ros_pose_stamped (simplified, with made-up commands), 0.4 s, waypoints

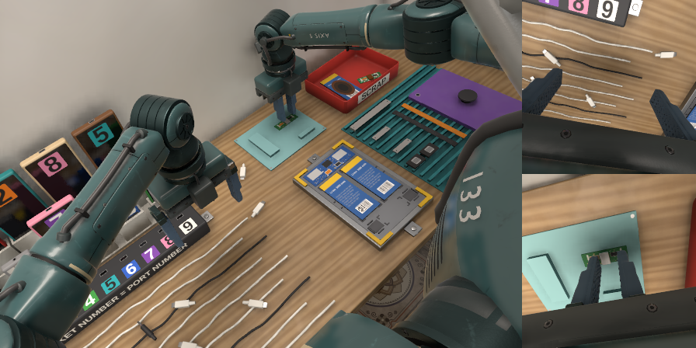R 635 -175 27, 0 0 -100, 1 -100 0, 22. L 459 144 128, 0 0 -100, 0 -100 0, 110. Base. Camera 64 247 655, 57 -32 -76, -63 -76 -16
right_pose: {position: {x: 0.6352, y: -0.1752, z: 0.0269}, orientation: {x: -1.000, y: -0.006, z: 0.000, w: 0.002}}
right_gripper: {position: 0.0219}
left_pose: {position: {x: 0.4586, y: 0.1437, z: 0.1283}, orientation: {x: 1.000, y: 0.000, z: 0.000, w: 0.000}}
left_gripper: {position: 0.1100}
base: {forward: 0.0000, left: 0.0000, turn_left: 0.000}

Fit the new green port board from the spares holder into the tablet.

right_pose: {position: {x: 0.6350, y: -0.1699, z: 0.0147}, orientation: {x: -1.000, y: -0.006, z: 0.000, w: 0.002}}
left_pose: {position: {x: 0.4586, y: 0.1438, z: 0.1280}, orientation: {x: 1.000, y: 0.000, z: 0.000, w: 0.000}}
base: {forward: -0.0004, left: -0.0003, turn_left: 0.000}
